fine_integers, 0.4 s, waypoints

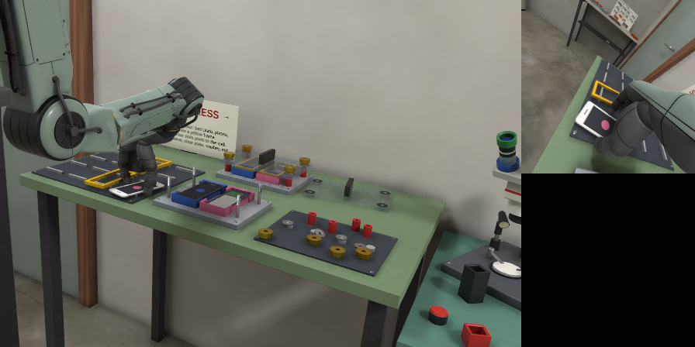R 483 54 18, 0 1 -100, 35 94 1, 34, tips 20 19 149, 19 93 150, 8 52 85, -14 48 75. Camera -491 -542 431, 91 27 -31, 31 -95 8
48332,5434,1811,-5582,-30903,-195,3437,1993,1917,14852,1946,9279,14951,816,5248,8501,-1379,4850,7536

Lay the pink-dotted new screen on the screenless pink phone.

48396,5440,2882,-5579,-30904,-173,1976,2030,2281,14810,1942,8886,14991,815,5250,8368,-1380,4838,7496
